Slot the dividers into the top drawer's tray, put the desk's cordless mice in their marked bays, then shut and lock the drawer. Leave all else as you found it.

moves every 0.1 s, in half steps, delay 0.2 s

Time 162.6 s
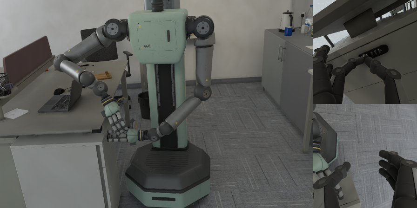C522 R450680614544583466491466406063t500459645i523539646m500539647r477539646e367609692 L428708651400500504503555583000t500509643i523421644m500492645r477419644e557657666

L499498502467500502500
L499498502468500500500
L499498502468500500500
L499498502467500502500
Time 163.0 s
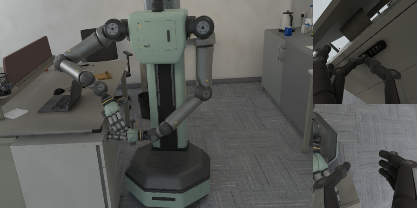C522 R450680614544583466491466406063t500459645i523539646m500539647r477539646e367609692 L428708651400500504503575566000t500509643i523422645m500492645r477421645e558657664

L499498502467500502500
L499496502467500502500
L499496502467500502500
L499496502467500502500
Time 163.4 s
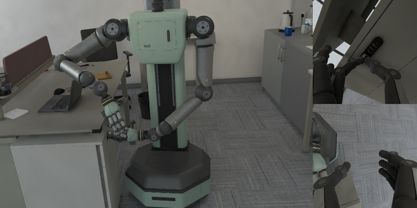C522 R450680614544583466491466406063t500459645i523539646m500539647r477539646e367609692 L428708651400500504502589545000t500509643i523422645m500492645r477421645e559656662

L499496502467500502500
L499496502467500502500
L499496502469500503500
L499496502469500503500
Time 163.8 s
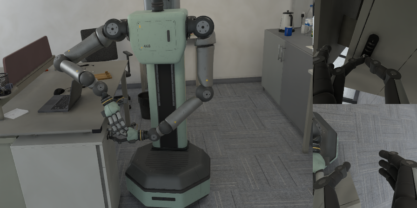C522 R450680614544583466491466406063t500459645i523539646m500539647r477539646e367609692 L428708651400500504501597525000t500509643i523422645m500492645r477421645e559656660

L498496503467500502500
L498496503467500502500
L500496504467500502500
L501496503467500502500
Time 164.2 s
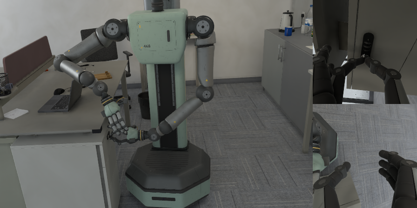C522 R450680614544583466491466406063t500459645i523539646m500539647r477539646e367609692 L428708651400500504500600499000t500509643i523422645m500492645r477421645e559656659

L498496503470500501500
L498496503470500501500
L500496504467500502500
L498496503467500502500
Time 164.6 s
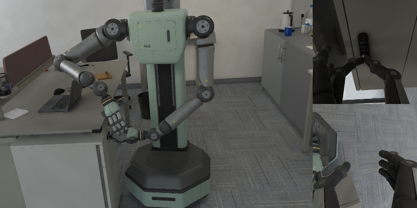C522 R450680614544583466491466406063t500459645i523539646m500539647r477539646e367609692 L428708651400500504500598478000t500509643i523422645m500493645r477421645e559655657

L498496503467500502500
L498496503471500502500
L498496503474502502500t500481490m500529482r500501500
L498496503480502503500t500485492i500499499m500524486r500500499e494496485
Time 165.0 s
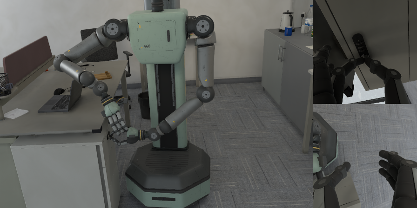C522 R450680614544583466491466406063t500459645i523539646m500539647r477539646e367609692 L428708651400500504499589455000t500509643i523422645m500493645r477421645e559655655

L498496503487500502500t500489495i500496498m500519490r500497498
L497496505493500501500t500493497i500494497m500513494r500493497
Lt500496499i500491496m500507497r500491496
Lt500497499i500490495m500505498r500491495
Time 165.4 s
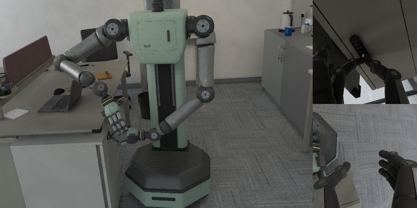C522 R450680614544583466491466406063t500459645i523539646m500539647r477539646e367609692 L428708651400500504498583445000t500510644i523419644m500492645r477419643e559655653

Li500491495r500492495
L502498501i500494496r500493495
Li500494496r500495496
Lt500495498i500495496r500496498
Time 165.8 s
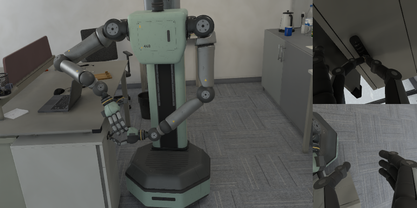C522 R450680614544583466491466406063t500459645i523539646m500539647r477539646e367609692 L428708651400500504498583444002t500511644i523408638m500492646r477410638e559655653

hold
Li500497497r500499499
L502498501
hold
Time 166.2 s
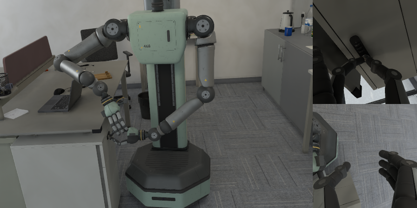C522 R450680614544583466491466406063t500459645i523539646m500539647r477539646e367609692 L429708651400500504498583444002t500511644i523405636m500492646r477405635e559655653

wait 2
Lt500497499i500497498m500503499
Lt500499500i500499500m500501500
Lt500501500m500499500
hold
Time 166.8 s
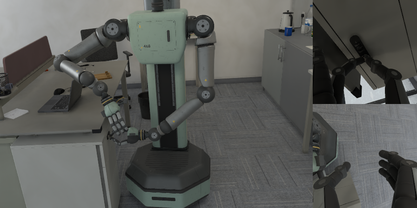C522 R450680614544583466491466406063t500459645i523539646m500539647r477539646e367609692 L429708651400500504498583444002t500511644i523405636m500492646r477405635e559655653

Lt500501500m500499500
Lt500502500m500499500
Lt500504500m500496500
Lt500505500m500495500
Lm500496500
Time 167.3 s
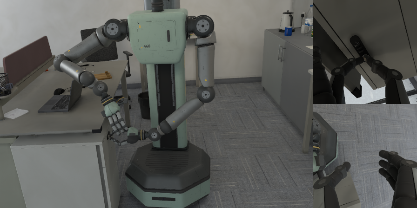C522 R450680614544583466491466406063t500459645i523539646m500539647r477539646e367609692 L429708652400500504498583444006t500514645i523405636m500490646r477405635e559655653

Lt500501500i500499500r500498499
L502498501502500501500i500495496r500495497
L502498501504500500500i500494495r500495496
L503498502510500499500i500496496r500496497
L513498501519500499500r500497497
